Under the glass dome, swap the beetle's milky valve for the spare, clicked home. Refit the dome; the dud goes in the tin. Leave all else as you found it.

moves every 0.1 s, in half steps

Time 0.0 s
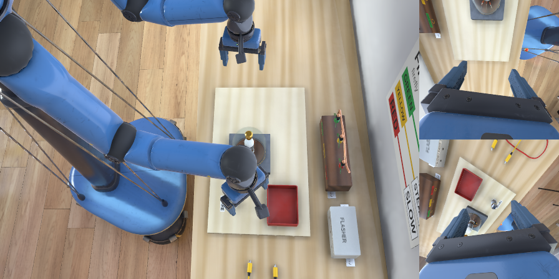C565 R501768333506600499422504438094e427734359 L503764431503600496402504522094e431730462

L500500500500500500460
L499500494497498500460
L500500484496494499460
L500502472491488498500
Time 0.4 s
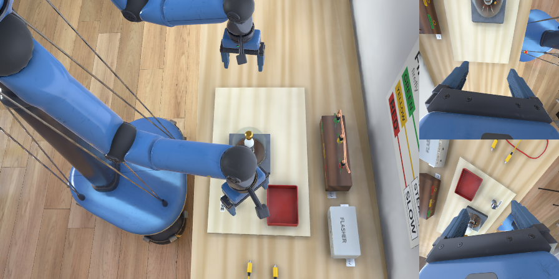C565 R501768333506600499422504438094e427734359 L503764429503600494402504520087e431730462

L499502456486482499460
L500504446483478499473
L502504440480474499500
L503504436478474498500
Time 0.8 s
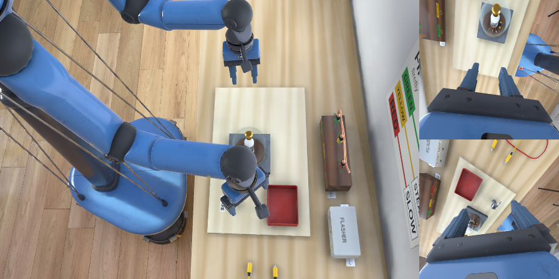C565 R501768332506600499421504438094e427734359 L503765418505598483400506503046e430729461

L503504436478474498500
L502504437478474498500
L502502437480474497500
L503502438480474497500
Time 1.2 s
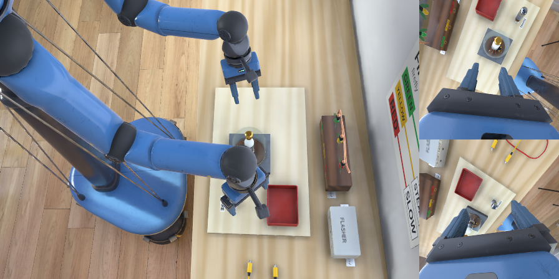C565 R501768332506600499421504438094e427734359 L504766404512594469402507481046e429730459

L503504438478474498500
L502504440478474498500
L502504440478474498500
L503510446481476498500
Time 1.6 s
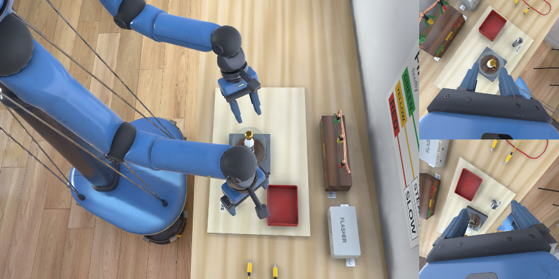C565 R501768332506600499421504438094e427734359 L505767388522588457409502459046e426730457

L502520456486480499500
L501526470488488498500
L500526484493494499500
L501520496
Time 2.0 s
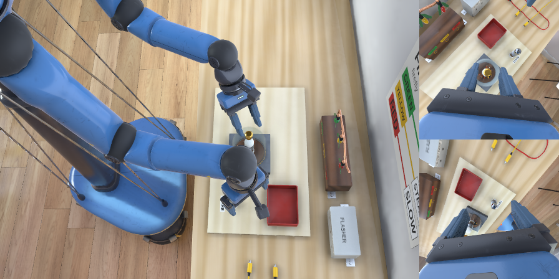C565 R501768332506600499421504438094e427734359 L505773383526584453413500451046e425731456

L500514500
L500508500
hold
hold
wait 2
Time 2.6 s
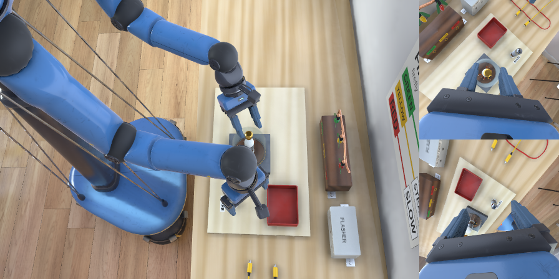C565 R501768332506600499421504438094e427734359 L505774382526584453412500452046e425731456

L499510502
L499524502
L499534502
L499538502
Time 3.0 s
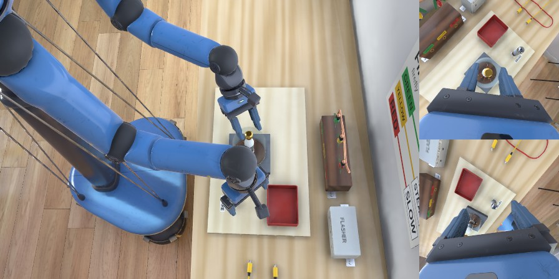C565 R501768333506600499421504438094e427734359 L505779383526584453412500452046e424731456

L499530502
L499518502
L500508500
hold
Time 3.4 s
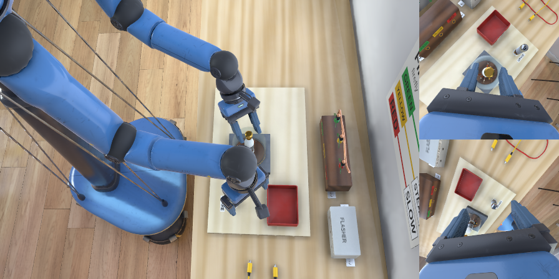C565 R501768332506600499421504438094e427734359 L505784383526584453412500452046e424731456

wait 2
R500498500500500500460 L499500502500500500460
R500498500500500500460 L499500502500500500460
R500500500500500500460 L500500500500500500460
hold
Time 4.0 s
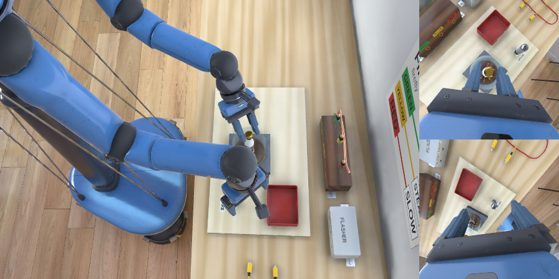C565 R502768332506600499421504438089e427734359 L505784383526584453412500452028e424731456

L500498500500500500465
R499498502500500500470
hold
hold
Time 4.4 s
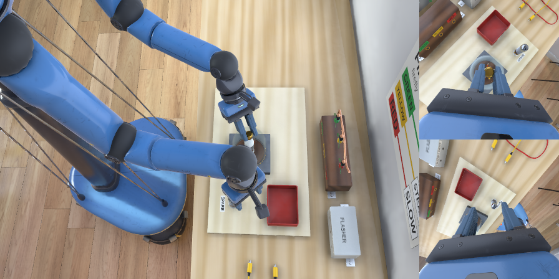C565 R501768333506600499421504438054e427734359 L505784383526584453412500452022e424731456

L500492500
R498500499 L500480500
L500458500
L500438500
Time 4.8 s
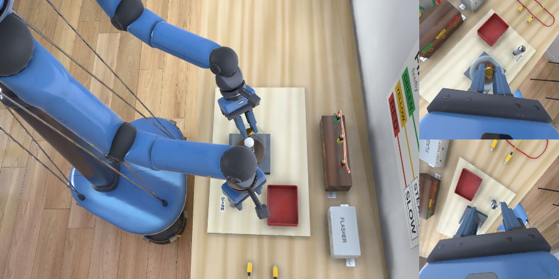C565 R501768332506600499421504438051e427734359 L505779383526584453413500452022e424731456

R499500507498498499500 L500420500
R501504518498494496500 L500406500
R504508534493486492500 L500410510498498499500
R506512551492480488500 L497432529500494500500
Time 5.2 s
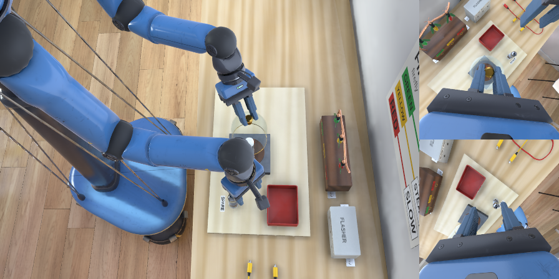C565 R502769338510599496427505432051e424735362 L505759384527584453413500450022e426730455

R506514566490474484500 L497458554500490500500
R508516573488472483500 L498480583498486499500
R508516576487472484500 L498494601500482500500
R508516576488472483500 L497500606500480500500
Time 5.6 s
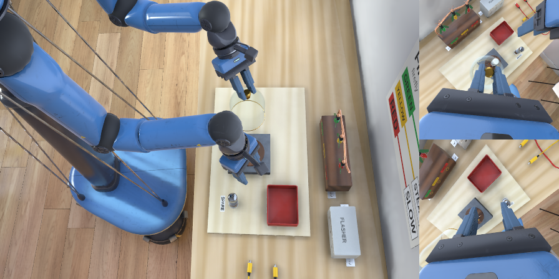C565 R504773354523597491443506418051e415738368 L505755403532584457420500441022e421734462

R508518576488470483500 L499500607500480500500
R508518576488470483500 L499500607500480500500
R508518573488470483500 L498500598501482498500
R507518575490472484500 L498500586501484498500
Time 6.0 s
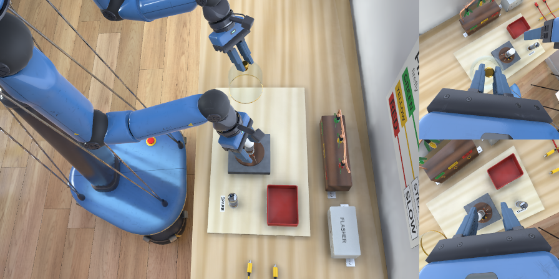C565 R506777371538592489464503407051e407740372 L504755426538584462429500430022e413738471

R506520572490474484500 L500498564500488500500
R507524562491476485500 L500498541500492500500
R505528545493482489500 L499500520
R503530525497490495500 L499500507500498500500
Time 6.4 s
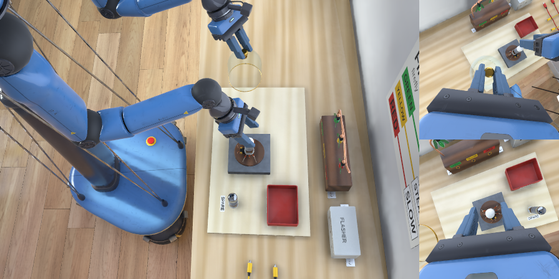C565 R507783383547587489479500402051e402740373 L504756434540584464433500426022e410738474

R501526508500496497500 L500498500
R500518500
R500508500
R499502502
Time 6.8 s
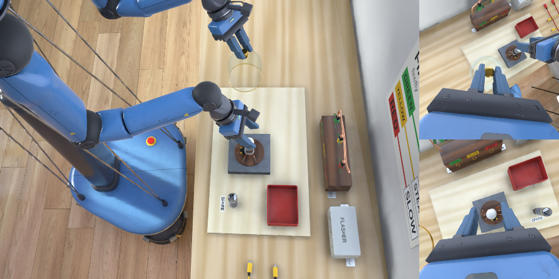C565 R508786383548587490480500402051e401740373 L504756434540584464433500426022e410738474

hold
hold
R498500499
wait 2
R498498499
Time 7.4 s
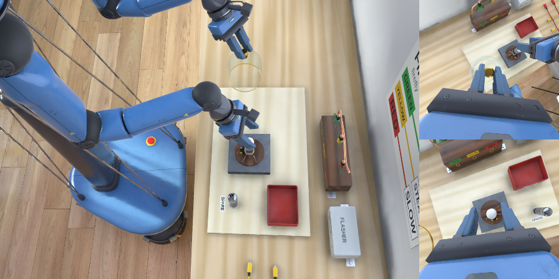C565 R507787383548587490480500402051e401740373 L504756434540584464433500426022e410738474

hold
hold
R498512499
R498524499
R498534499
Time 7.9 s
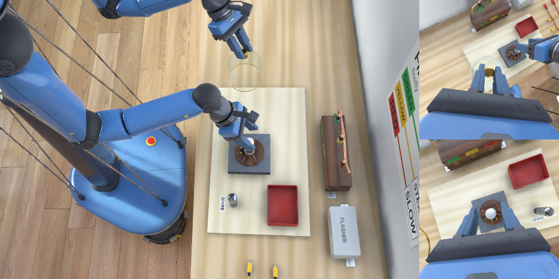C565 R507789383548587490480500402051e401740373 L504756434540584464433500426022e410738474

R498540499
R497542500
R497538500
R500528500
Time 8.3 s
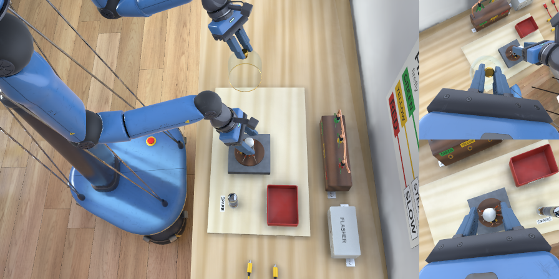C565 R507797383548587490480500402051e400740373 L504756434540584464433500426022e410738474

R500516500
hold
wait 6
R499500502500500500469
hold
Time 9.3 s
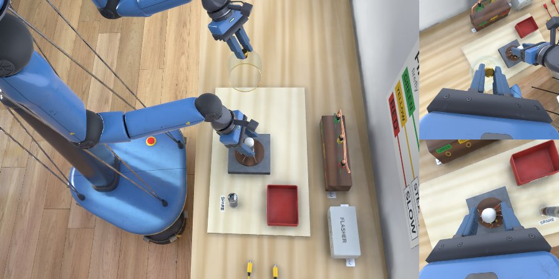C565 R507800383548587490480500402051e401740373 L504756434540584464433500426022e410738474

hold
R500498500
hold
hold
